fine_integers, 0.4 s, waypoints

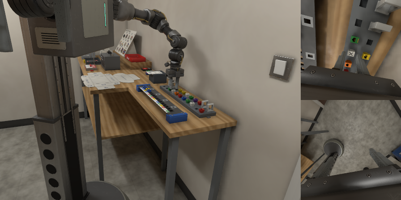R 329 -560 448, 0 0 -100, 0 -100 0, 110. L 413 476 60, 0 0 -100, 81 58 0, 32. Base. Camera 558 -823 479, -21 91 -37, 97 24 3
32860,-56010,44750,-31413,-1,-2,11000,41296,47605,6001,-14360,-27922,-41,3225,0,0,0

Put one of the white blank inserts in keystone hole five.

32878,-56013,44741,-31414,-2,-2,11000,41301,47606,4133,-14361,-27917,-44,3225,-9,0,-1
